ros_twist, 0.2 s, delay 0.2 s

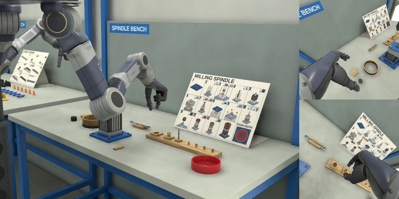R 527 -197 1014, 1 1 -100, 100 0 1, 12, tips 15 28 125, 15 66 125, 6 43 74, -10 41 66, -22 39 59. L 463 350 1150, -9 -33 -94, -97 26 0, 96, tips 15 8 124, 24 -102 126, 6 -102 125, -10 -40 66, -21 -40 59. Base. Camera -551 -1220 1382, 70 68 -22, 70 -71 1

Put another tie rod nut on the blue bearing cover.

right_twist: {linear: {x: 0.050, y: -0.209, z: -0.074}, angular: {x: -0.03, y: 0.02, z: 0.00}}
right_gripper: {position: 0.011}
right_thumb: {thumb_x: 0.000, thumb_y: 0.000, thumb_z: 0.000}
right_index: {index_x: 0.000, index_y: 0.000, index_z: 0.000}
right_middle: {middle_x: 0.000, middle_y: 0.000, middle_z: 0.000}
right_ring: {ring_x: 0.000, ring_y: 0.000, ring_z: 0.000}
right_little: {little_x: 0.000, little_y: 0.000, little_z: 0.000}
left_twist: {linear: {x: 0.000, y: 0.000, z: 0.000}, angular: {x: 0.00, y: 0.00, z: 0.00}}
left_gripper: {position: 0.095}
left_thumb: {thumb_x: 0.000, thumb_y: 0.000, thumb_z: 0.000}
left_index: {index_x: 0.000, index_y: 0.000, index_z: 0.000}
left_middle: {middle_x: 0.000, middle_y: 0.000, middle_z: 0.000}
left_ring: {ring_x: 0.000, ring_y: 0.000, ring_z: 0.000}
left_little: {little_x: 0.000, little_y: 0.000, little_z: 0.000}
cmd_vel: {linear: {x: 0.000, y: 0.000}, angular: {z: 0.00}}
